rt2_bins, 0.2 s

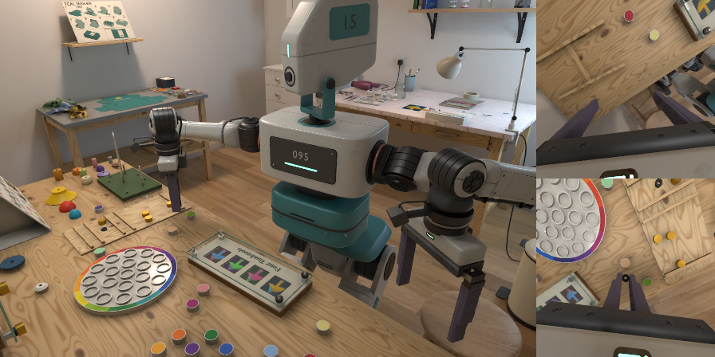R 327 -311 93, 0 -1 -100, -70 -71 1, 16. L 346 394 126, -1 -1 -100, -58 -82 1, 128. Base. Camera 907 479 617, -71 -55 -43, -60 80 -3

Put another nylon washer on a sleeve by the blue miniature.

0 129 165 127 128 128 128 238 128 128 128 128 128 128 0 128 128 128
